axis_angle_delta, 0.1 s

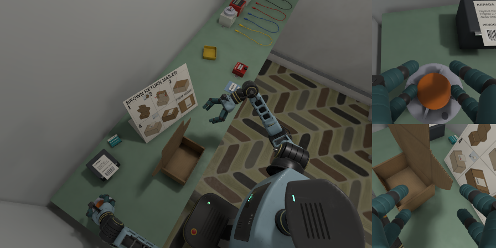R 431 -335 261, 49 62 -61, 79 -61 0, 63, tips 19 -40 131, 19 40 131, -19 40 131, -19 -40 131. L 647 277 103, 68 -11 -73, -17 -99 0, 37, tips 19 27 131, 19 -27 131, -19 -29 131, -19 30 132. Base. Camera 331 176 1094, 18 -42 -89, -85 -52 8

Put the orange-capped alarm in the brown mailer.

right position: 0.0 0.0 0.0; gripper: 6.4; thumb: 0.0 0.0 0.0; index: 0.0 0.1 0.0; middle: 0.0 0.1 0.0; ring: 0.0 0.0 0.0
left position: -5.5 -4.2 2.1; rotation: -0.08 -0.07 -0.99 9.4; gripper: 3.8; thumb: 0.0 0.0 0.0; index: 0.0 0.0 0.0; middle: 0.0 0.9 -0.2; ring: 0.0 -0.9 -0.2
